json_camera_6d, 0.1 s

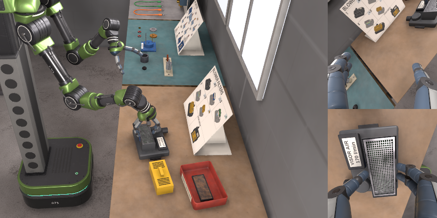R -88 114 1687, -7 80 60, -97 9 -24, 59, tips 0 -39 145, 12 37 146, -12 37 147. L -182 -260 1931, 70 70 18, -67 72 -21, 126, tips 0 75 145, 12 -74 147, -12 -74 147. Base. Camera 2077, 5 -78 -62
{"right": {"position": [-0.088, 0.114, 1.687], "rotation": [0.248, 0.598, -0.763, -0.966, 0.093, -0.241], "gripper": 0.059, "thumb": [0.000, -0.039, 0.145], "index": [0.012, 0.037, 0.146], "middle": [-0.012, 0.037, 0.147]}, "left": {"position": [-0.182, -0.260, 1.931], "rotation": [0.270, -0.026, -0.963, -0.665, 0.718, -0.206], "gripper": 0.126, "thumb": [0.000, 0.075, 0.145], "index": [0.012, -0.074, 0.147], "middle": [-0.012, -0.074, 0.147]}, "base": [0.000, 0.000, 0.000]}

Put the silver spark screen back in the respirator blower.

{"right": {"position": [-0.081, 0.098, 1.656], "rotation": [0.251, 0.506, -0.825, -0.967, 0.097, -0.234], "gripper": 0.082, "thumb": [0.000, -0.054, 0.145], "index": [0.012, 0.053, 0.146], "middle": [-0.012, 0.053, 0.147]}, "left": {"position": [-0.183, -0.261, 1.931], "rotation": [0.269, -0.027, -0.963, -0.665, 0.718, -0.206], "gripper": 0.126, "thumb": [0.000, 0.075, 0.145], "index": [0.012, -0.074, 0.147], "middle": [-0.012, -0.074, 0.147]}, "base": [0.000, 0.000, 0.000]}
